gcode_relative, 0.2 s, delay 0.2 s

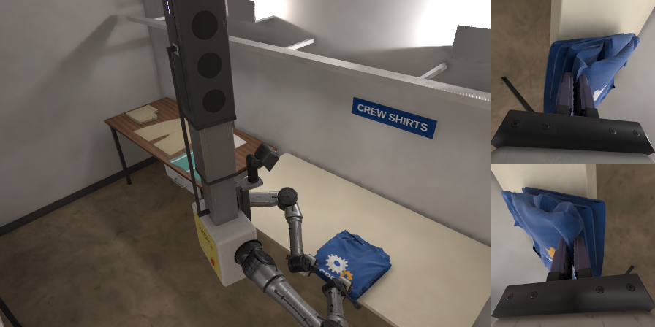R 448 -338 81, 71 20 -67, -65 -18 -74, 7. L 394 -150 81, 71 20 -67, 65 18 74, 6. Base. Camera -387 -1112 1529, 35 75 -55, 88 -46 -7

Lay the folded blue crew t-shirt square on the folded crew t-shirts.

T1 G91 G1 X-0.6 Y-0.3 Z-0.8 A0.0 B-0.5 C0.0 S5.5
T2 G91 G1 X-0.7 Y-0.1 Z-0.2 A0.1 B-0.3 C0.0 S4.0
